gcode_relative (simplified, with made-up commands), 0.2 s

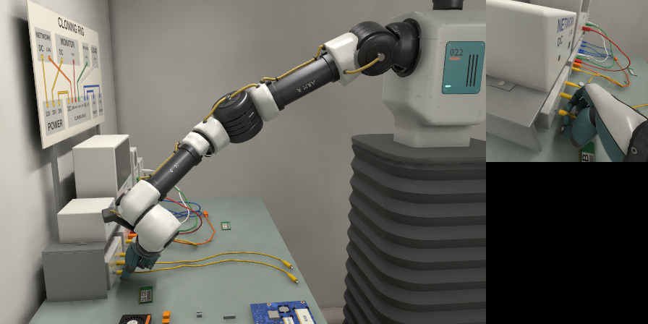R 18 -754 18, -5 -47 -88, -100 2 5, 0, tips 17 35 106, 19 55 108, 7 45 62, -10 43 56, -22 42 51. Base. Camera 879 -542 470, -97 8 -21, 8 100 0

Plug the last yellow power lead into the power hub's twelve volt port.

G91 G1 X0.0 Y-0.7 Z1.4 A-2.6 B-0.1 C-0.1 S0.2
